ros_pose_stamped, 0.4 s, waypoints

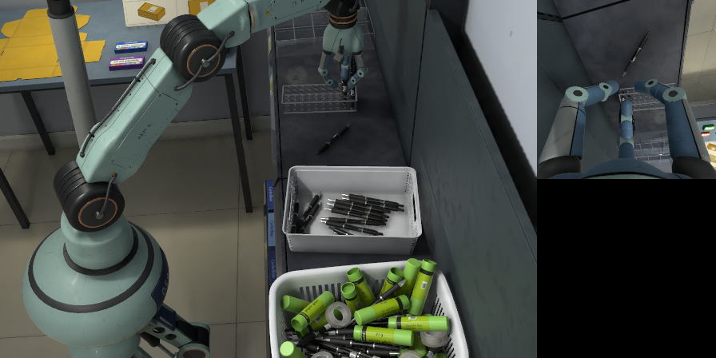R 531 300 176, 1 -1 -100, -76 65 -1, 27, tips 0 -22 146, 19 11 147, -19 11 146. Base. Camera 433 -882 1012, -6 72 -69, 100 1 -8
pose: {position: {x: 0.5315, y: 0.3000, z: 0.1755}, orientation: {x: -0.421, y: 0.907, z: -0.004, w: 0.003}}
gripper: {position: 0.0274}
thumb: {thumb_x: 0.0000, thumb_y: -0.0216, thumb_z: 0.1465}
index: {index_x: 0.0191, index_y: 0.0109, index_z: 0.1466}
middle: {middle_x: -0.0186, middle_y: 0.0108, middle_z: 0.1462}
base: {forward: 0.0000, left: 0.0000, turn_left: 0.000}

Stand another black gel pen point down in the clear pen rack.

pose: {position: {x: 0.5313, y: 0.2977, z: 0.1763}, orientation: {x: -0.420, y: 0.907, z: -0.008, w: 0.004}}
thumb: {thumb_x: 0.0000, thumb_y: -0.0209, thumb_z: 0.1461}
index: {index_x: 0.0192, index_y: 0.0109, index_z: 0.1466}
middle: {middle_x: -0.0187, middle_y: 0.0109, middle_z: 0.1462}
base: {forward: 0.0000, left: 0.0102, turn_left: 0.000}
